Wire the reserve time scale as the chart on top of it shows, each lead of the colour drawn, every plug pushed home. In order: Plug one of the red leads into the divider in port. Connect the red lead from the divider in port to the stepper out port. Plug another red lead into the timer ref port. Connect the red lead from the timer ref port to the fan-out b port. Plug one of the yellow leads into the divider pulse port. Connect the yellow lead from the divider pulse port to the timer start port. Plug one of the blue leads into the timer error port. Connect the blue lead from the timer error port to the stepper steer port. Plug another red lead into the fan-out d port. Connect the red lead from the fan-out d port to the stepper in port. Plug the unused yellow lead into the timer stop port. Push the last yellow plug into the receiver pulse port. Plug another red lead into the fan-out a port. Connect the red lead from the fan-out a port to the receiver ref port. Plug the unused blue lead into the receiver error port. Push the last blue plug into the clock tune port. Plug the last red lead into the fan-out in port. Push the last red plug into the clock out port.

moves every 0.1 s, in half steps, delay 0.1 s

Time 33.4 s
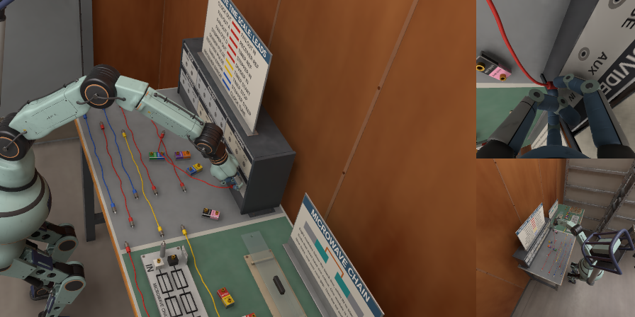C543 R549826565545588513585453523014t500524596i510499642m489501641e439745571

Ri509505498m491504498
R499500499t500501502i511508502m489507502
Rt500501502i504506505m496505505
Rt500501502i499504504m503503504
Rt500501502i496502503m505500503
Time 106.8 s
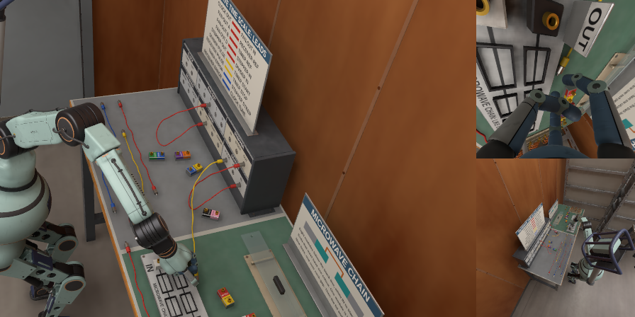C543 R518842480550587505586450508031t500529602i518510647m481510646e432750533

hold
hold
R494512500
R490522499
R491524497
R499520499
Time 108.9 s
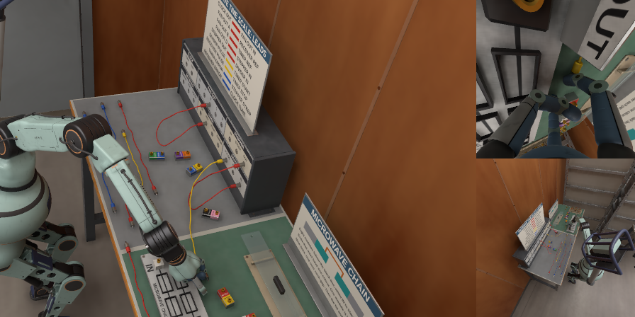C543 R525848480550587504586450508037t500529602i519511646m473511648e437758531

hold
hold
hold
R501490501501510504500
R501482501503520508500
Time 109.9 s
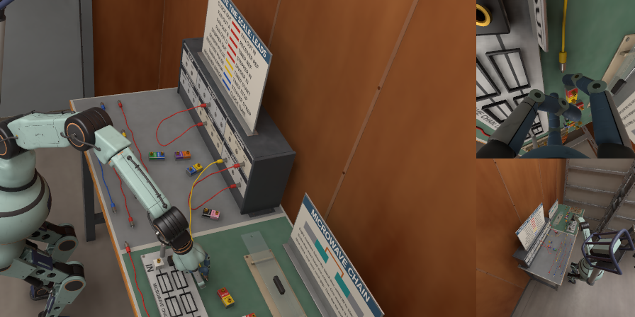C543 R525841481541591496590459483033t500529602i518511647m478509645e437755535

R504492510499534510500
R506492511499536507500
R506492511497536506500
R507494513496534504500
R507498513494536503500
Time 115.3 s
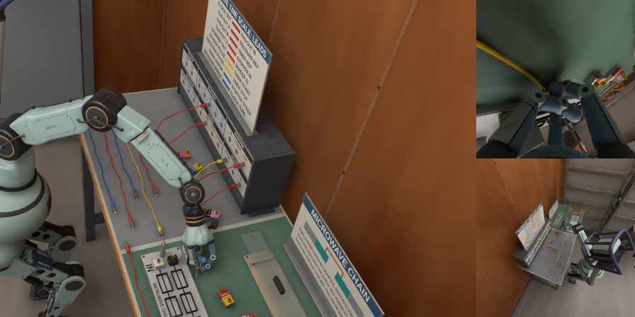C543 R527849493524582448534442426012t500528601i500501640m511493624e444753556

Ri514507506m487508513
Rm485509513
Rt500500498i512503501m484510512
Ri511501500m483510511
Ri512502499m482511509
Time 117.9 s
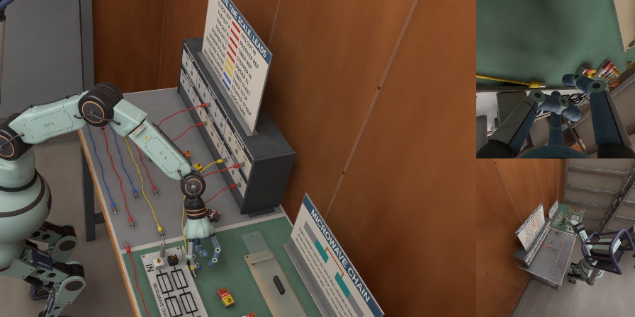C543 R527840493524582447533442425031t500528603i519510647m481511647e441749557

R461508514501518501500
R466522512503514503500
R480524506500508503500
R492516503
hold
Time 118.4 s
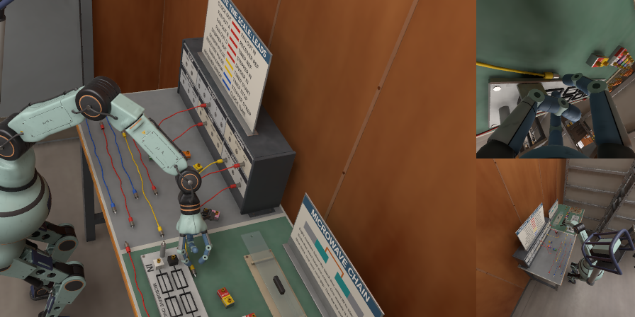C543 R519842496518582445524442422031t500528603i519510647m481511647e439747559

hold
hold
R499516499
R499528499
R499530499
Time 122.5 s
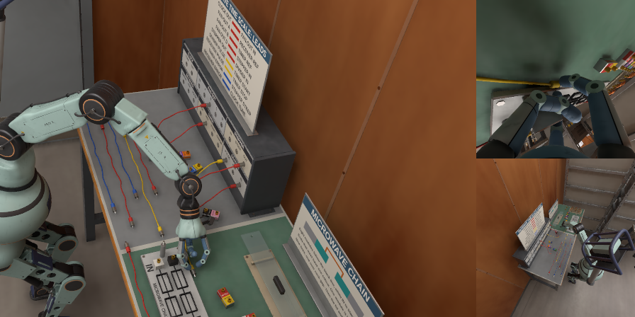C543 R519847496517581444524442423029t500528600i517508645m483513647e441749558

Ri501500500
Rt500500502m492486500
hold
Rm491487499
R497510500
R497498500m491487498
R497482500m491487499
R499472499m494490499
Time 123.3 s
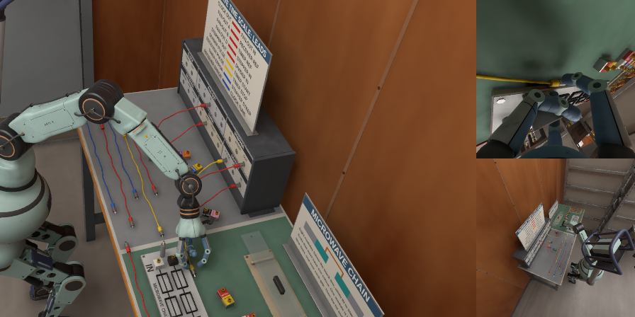C543 R519846496517581444525442422032t500528603i519509646m478505646e441749559

R500468500m503501501
R500480500m511512501
Rm511512501
Rm509512500
R500500500i499501500m501503500
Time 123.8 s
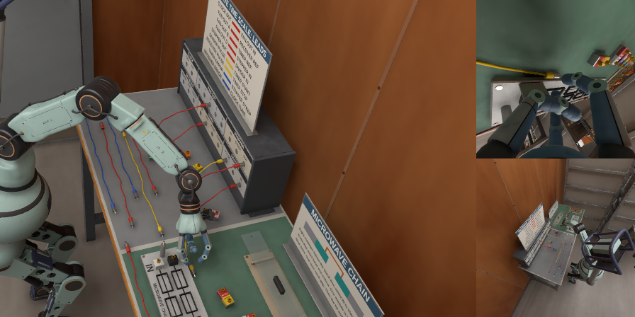C543 R519841496517582445524443422030t500528603i519509646m484511647e439746559

R500502500m498498500
R499516501i499501501
R497532500500502500500m498497500
R497534500
R499530499
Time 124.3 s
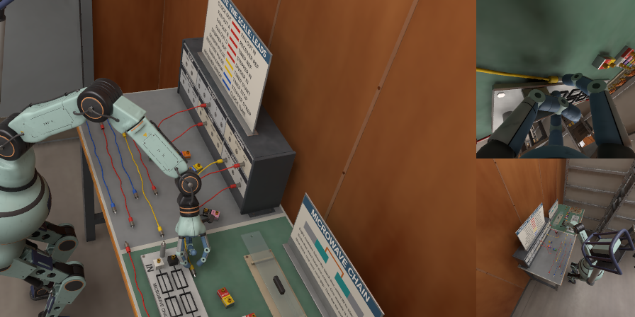C543 R519845496516582445524443422030t500528603i518510647m483511647e440748559

R500524500
R500524500m498498501
Rm496494501
R503520497503500500500m494489502
Rm493485502
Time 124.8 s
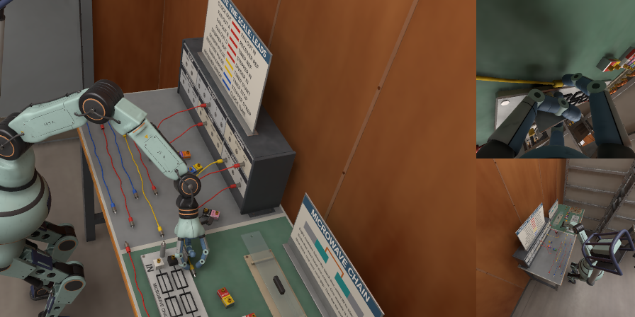C543 R518848497516581444523442422032t500528603i518510647m483515645e442749559

Rm496484502
R501518496m498483502
R501516496m498482501
R503512494
Rm497483498
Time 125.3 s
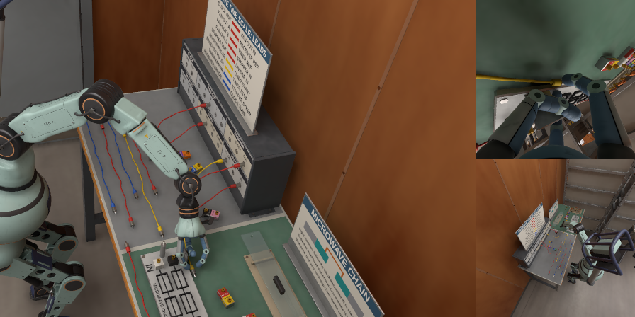C543 R518847496516581444523441423030t500528603i518510647m483512648e441749559

Rm496484497
Rm495486495
Rm493487496
Ri492496500m496492498
Ri482490490m499497500
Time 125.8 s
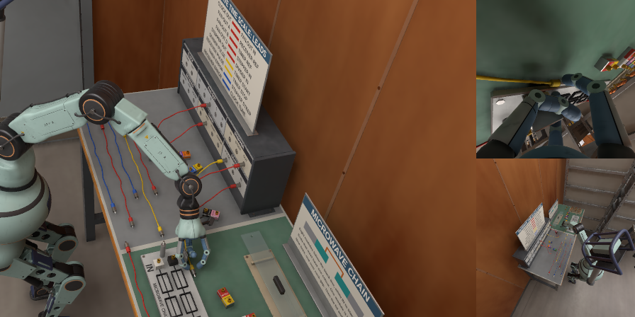C543 R519847496516581444524442422031t500528603i518510647m482511645e442749558

Ri482490490m508494501
Ri483490488m512491497
Ri485491487
Ri489494489m509491496
Ri493496491
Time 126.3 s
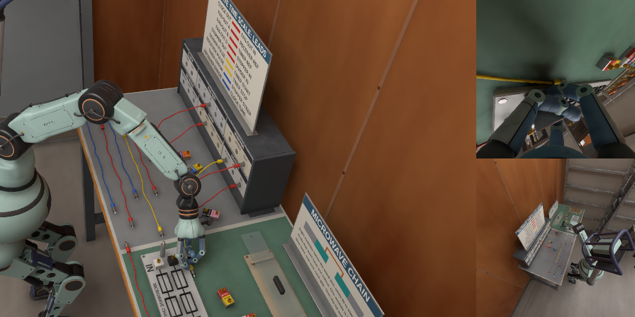C543 R518847496516581444523442422020t500528603i493496632m487512645e441749558

Rt500500499i494498491
Rt500500498i493497489
Ri491497488
R500510500i489497486
Ri488498484
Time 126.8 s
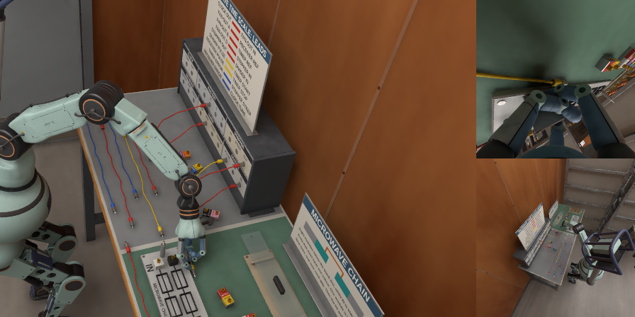C543 R519847496516581444523442422022t500528601i491493625m488512645e442749558

Rt500500501i487498483
Rt500500502i497502502m496502500
Ri514509514m493503500
Ri514508514m490504500
Ri516508513m488503501
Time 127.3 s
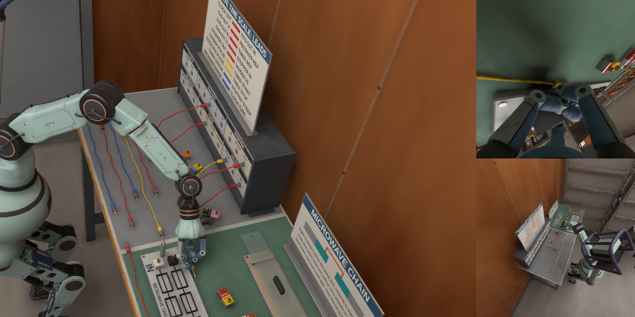C543 R519848496516582444523442422020t500528602i495497631m487515643e442750558

Rt500500499i518508511m488500503
Rt500500498i518509510m492496504
Ri515508506m500491503
Ri508504502m505488502
Ri501501500
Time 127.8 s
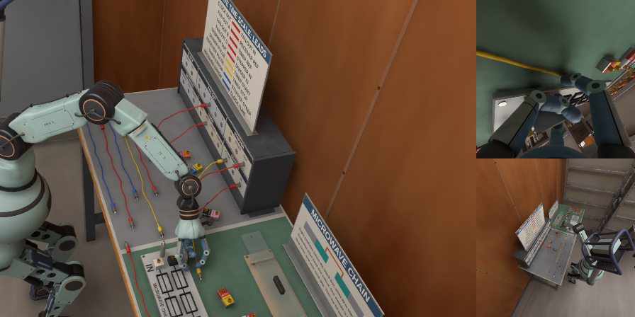C543 R519848496516582445523442422034t500528601i519509646m480517646e442749558

Rt500500501i498499499m508487499
Rt500500502m511486495
Rm513486492
Rm511488493
R504508501m508489493
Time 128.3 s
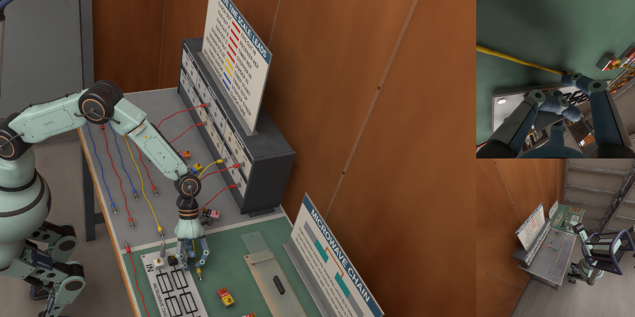C543 R518847496516581444523442422029t500528602i518509645m486513646e441749558

R503494500m503492494
R501480501m498494497
R500466500m493504502
R500466500m487512506
R500480500m487516506
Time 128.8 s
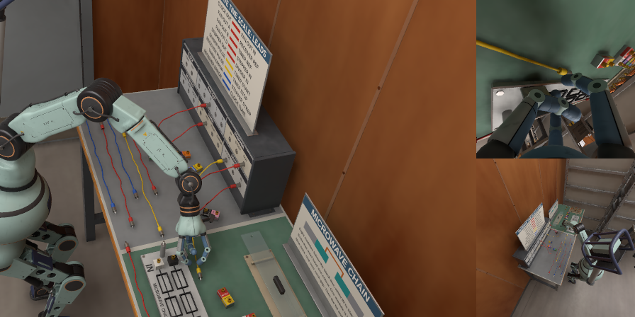C543 R519843496516582445523443422027t500528603i518509645m486508642e440747559

R500494500i500501501m495506504
Rt500500499m502496501
Ri500501501m504492500
R501500499i500501501
R507500496503500503500t500500501m502497500
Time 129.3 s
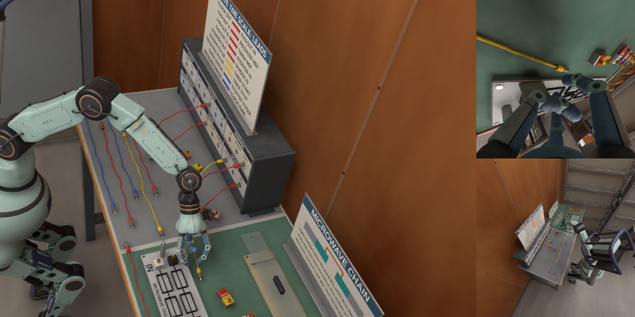C543 R519841496516582445523443421032t500528602i518510646m481513647e439746559

R513500493509498506500t500500501
R513500493517496508500
R508500494523492511500
R508498494527490510500
R508498494528488508500
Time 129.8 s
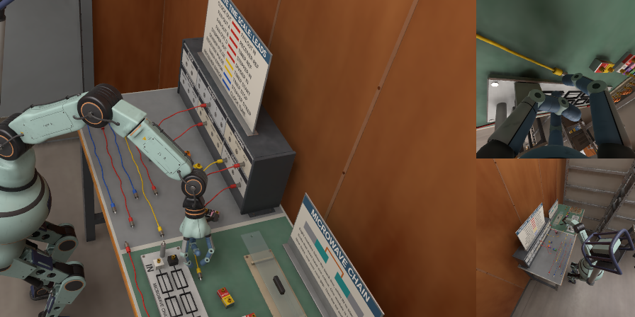C543 R521841495512590457530456416031t500528603i518510647m482511647e441750555

R511502494521490504500
R513502496513492501500
R508502497507496501500
hold
hold
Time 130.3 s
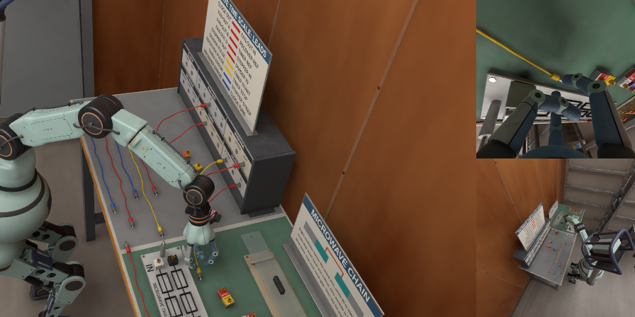C543 R524841494512595472538469413031t500528603i518510647m482511647e443754549

hold
R500516500
R500532500
R500534500
R500524500
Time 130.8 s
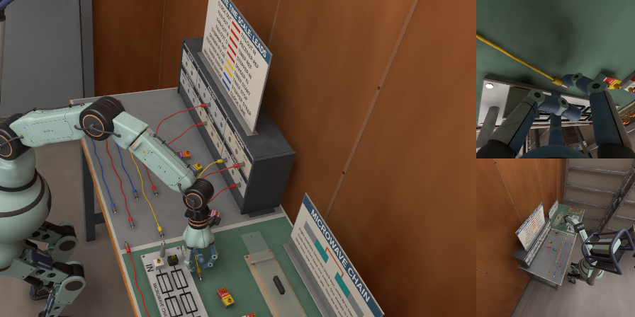C543 R524846494512595472538469413031t500528603i518510647m482511647e444756549

R500516500
R504510501
R511506506m499499500
R518502510499500499500m498499500
R523502511494500497500
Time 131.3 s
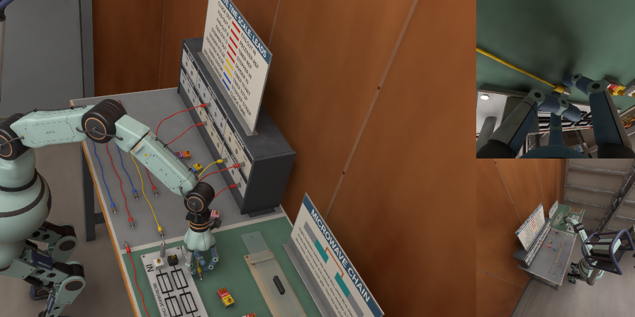C543 R525849495512595471537469413031t500528603i518510646m482511647e445758549

R526504511489500494500m499498499
R526504514483500492500m501498499
R523506514479500490500i501500500m502499499
R523506514476500490500m503500500
R520504511479500490500i502500501m504501501
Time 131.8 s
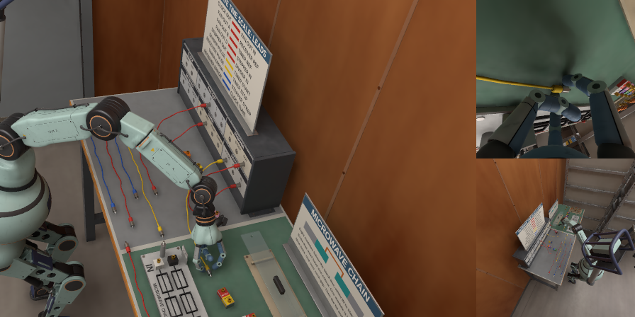C543 R532849498518589458535455418031t500528603i517511646m481510646e447759553

R514504508483500492500i503500501m504501501
R510504504487500493500m503501501
R506502503491500494500i503499501m500500501
R500502500496500499500i499499500m496499499
Ri498499499m494497498
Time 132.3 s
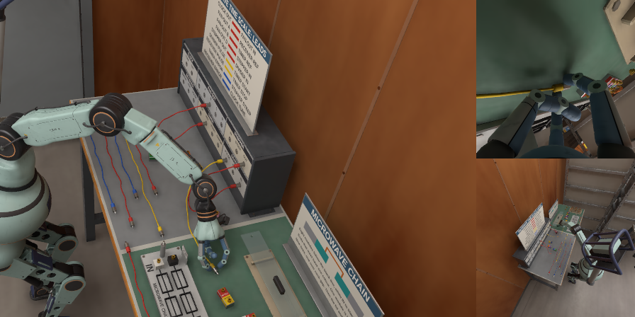C543 R535850499523582447531442425031t500528603i519511647m485512647e448759558

Ri496499499m492496498
Ri496498498m496498499
Rm498500501
R499500499500494500500m502502502
R497500497500486500500i501500501m505503503
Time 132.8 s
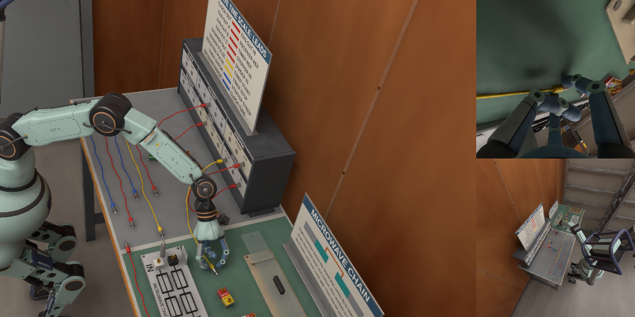C543 R535850499523582447532442425030t500528603i516510645m479509645e448759558

R496498499500482500500i502501501m508502502
R496498499500480500500i502501501m505500501
R494498497501482499500m501499499
R494498497503482500500m497499499
R497502500501488501500m497499499
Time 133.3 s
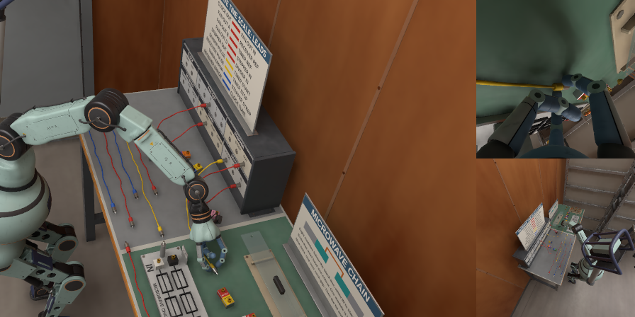C543 R534849498531582452544442431029t500528603i517510646m485511648e445755557

R500504500500494500500
R500504500
Rm499499499
Ri501500500m498499499
Rm497498499
Ri502500501m497498500
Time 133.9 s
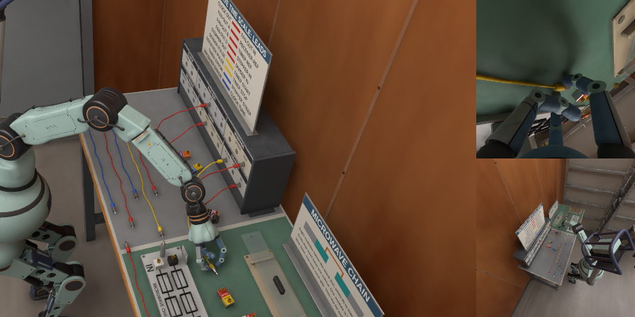C543 R534850498533582453547443433030t500528603i518511646m482511646e444754556

R499500501m498498501
R499498501m499499502
R499498501m501499502
Rm502500502
Ri499500500m504501501
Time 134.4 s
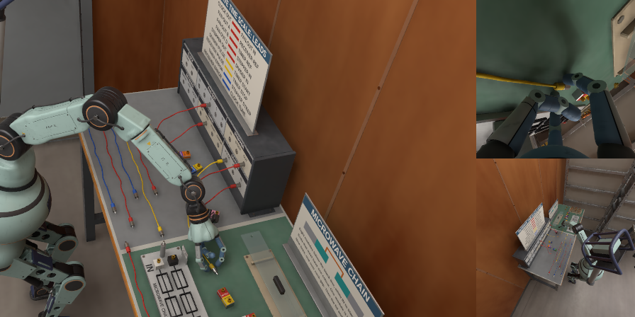C543 R533849499533582453547443433032t500528603i519511647m481510648e444753556

Rm504502499
Rm503502497
Rm501500497
Rm498499499
Rm497499501
hold
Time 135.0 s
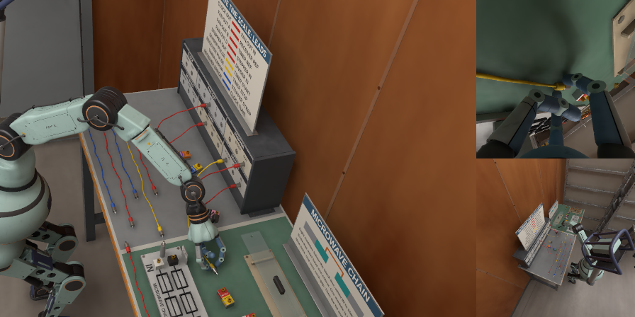C543 R533849499533582453547443433030t500528603i518511647m485511646e444753556

hold
Ri495497499m505497500
Ri483490492m517490491
Ri482490490m518490490
Ri483490489m517490489
R500500500i482493488m518493488
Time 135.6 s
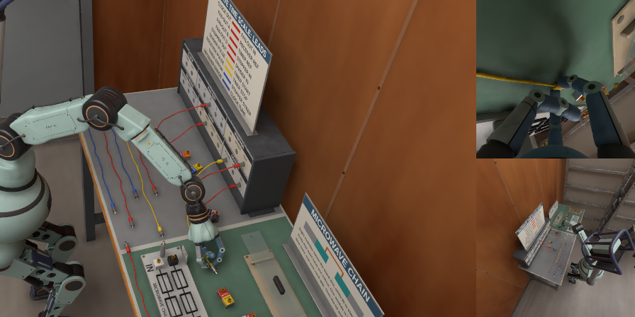C543 R533849499533582453547443433019t500528603i512504644m489504644e444753556

Ri481495489m518495488
Ri482497490m518497489
Rt500500499
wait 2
R501490501
R500474503
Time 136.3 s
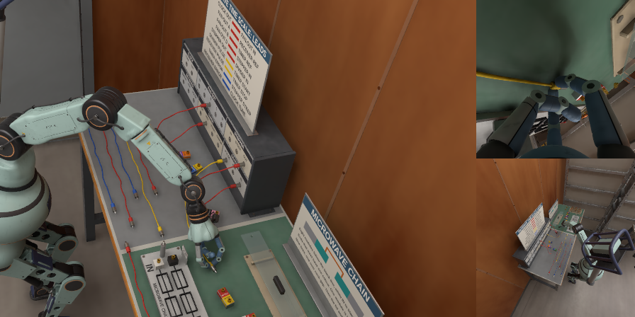C543 R533849499533582453547443433017t500528602i511501643m490501642e444753557

R499452504500498497500
R496434507500494497500
R493416516503490497500
R490404530503488497500
R486402545503484497500
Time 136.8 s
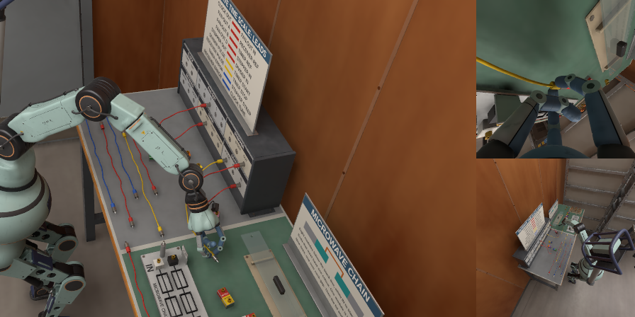C543 R533835501537582455549442435017t500528602i511501643m490501642e438745559

R484410557503482497500
R478420568504480499500
R475432577506478500500
R472442585506476500500
R473452591506474503500
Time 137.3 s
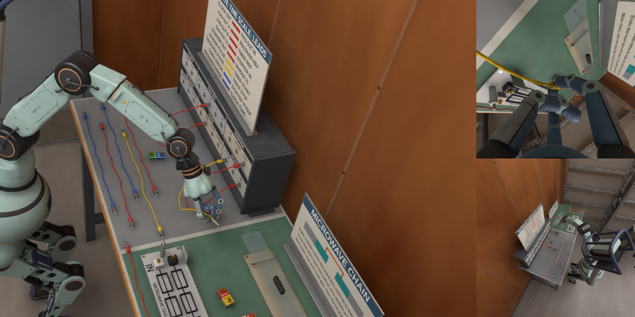C543 R528811518546582465558442443017t500528602i511501643m490501642e422730567

R471460595507472504500
R470468599509472503500
R468476598509470503500
R468482601509468503500
R470486602509468503500
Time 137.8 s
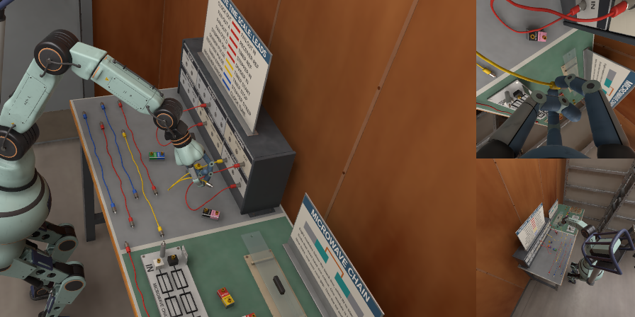C543 R520801544552584482572446457017t500528602i511501643m490501642e408722575

R468490604509468503500
R470494602509468503500
R470496605509466503500
R471498606510464501500
R473500605510464501500
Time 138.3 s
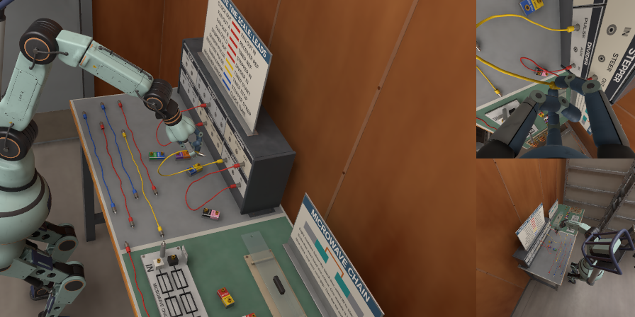C543 R512798573553585504583449477017t500528602i511501643m490501642e397718579

R475504605510464501500
R478510605510464501500
R483518603511466503500
R488528603511466503500
R501546593511468506500
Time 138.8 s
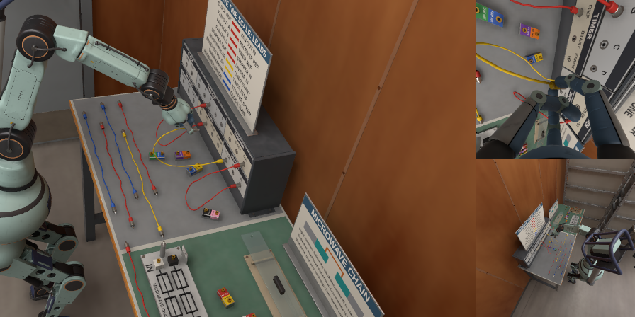C543 R506800602547584527587451501017t500528602i511501643m490501642e395717580

R516566578510470507500
R534582553509478508500
R544588532507484507500
R543576519507488504500
R537556514506492503500
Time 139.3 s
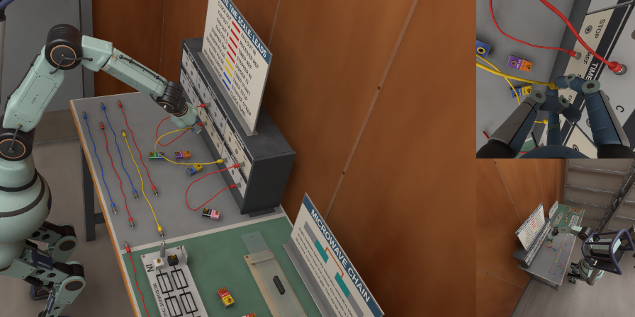C543 R511817620534584543588455518017t500528602i511501643m490501642e413725584

R528534511
R523520508501498499500
hold
R504502501
hold
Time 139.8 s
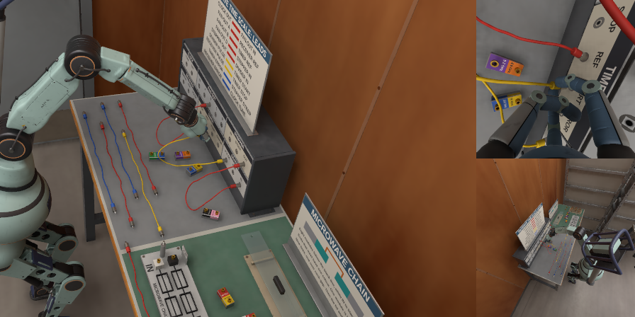C543 R518826623531583546587455521017t500528602i511501643m490501642e423732585

hold
hold
R506500503501502499500
R513500504
R514500506
R514502506
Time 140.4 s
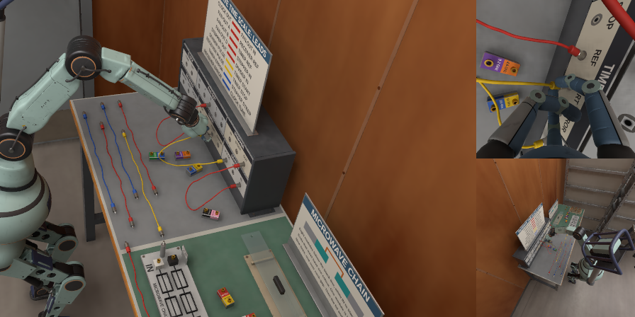C543 R520826624533582547587455519017t500528602i511501643m490501642e424732585

R511500506
R511498506
R514498506
R517500506
R514502506
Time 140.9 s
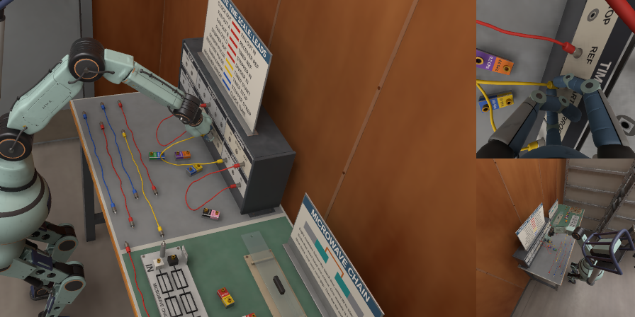C543 R523826625532582547587455519018t500528602i511497641m489497641e426734586

R509502506500500500500
hold
hold
R509498506
R511496506
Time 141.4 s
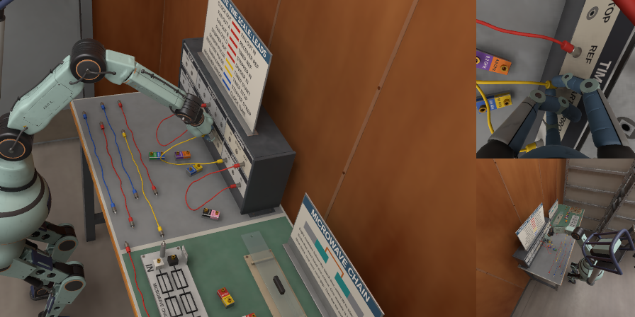C543 R523826625532583547587455520018t500528602i511496641m489497641e427735586

R513498507
R513498507
R513500507t500500499
hold
R510500504i484506494m518506493
